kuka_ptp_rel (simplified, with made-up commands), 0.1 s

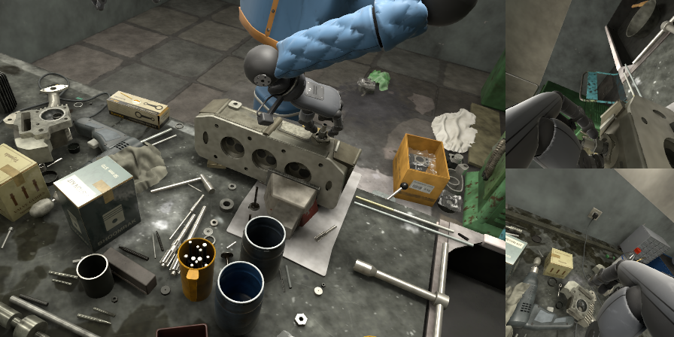R joints 106 0 -105 85 -112 74 -89, 524 79 366, 0 0 -100, 100 0 0, 96, tips 17 -13 122, 29 106 123, 6 107 125, -18 107 121. L joints 76 68 -111 107 -82 107 -3, 220 421 181, -41 -20 -89, 76 -61 -21, 10, tips 17 -29 123, 25 -66 125, 6 -44 68, -13 -42 60. Torso joints 504. Camera 712 892 647, -42 -61 -68, -87 49 9

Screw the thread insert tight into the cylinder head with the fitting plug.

L: PTP_REL {A1 -1.18, A2 2.72, A3 1.44, A4 -3.01, A5 5.92, A6 -2.89, A7 3.48}
L: GRIP(9.4)
L: SET_middle({middle_x 0.0, middle_y -0.1, middle_z 1.9})
L: SET_ring({ring_x 0.1, ring_y 0.3, ring_z 2.4})
